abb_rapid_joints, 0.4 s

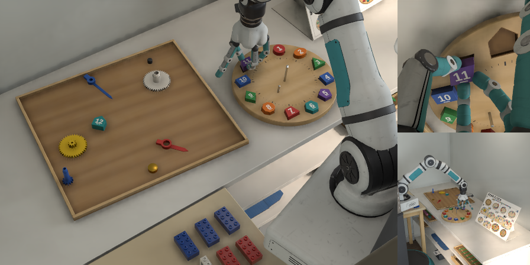R joints 30 45 90 -1 46 149, 570 -294 46, -2 0 -100, -100 -3 2, 23, tips 0 -19 146, 98 -32 141, 11 16 146, -12 16 146, -97 -31 142. Torso joints 625. Base. Camera -101 772 1316, 38 -48 -79, -77 -64 2
MoveAbsJ [29.8,45.0,89.6,-0.7,46.3,149.0], vmax, fine, tool0;
g_MoveTo 22.6;
Set_thumb [0.0,-18.7,145.9];
Set_index [97.8,-31.8,141.5];
Set_middle [11.1,15.9,145.8];
Set_ring [-11.6,16.1,146.3];
Set_little [-96.7,-31.4,142.1];
Set_torso [625.1];
Set_base [0.0,0.0,0.0];

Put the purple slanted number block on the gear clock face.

MoveAbsJ [29.8,45.9,89.6,-0.7,45.4,148.5], vmax, fine, tool0;
g_MoveTo 8.0;
Set_thumb [0.0,-5.3,139.1];
Set_index [99.0,-32.2,141.0];
Set_middle [4.4,7.6,140.8];
Set_ring [-4.2,5.7,140.0];
Set_little [-99.6,-32.3,140.5];
Set_base [0.1,0.0,0.0];
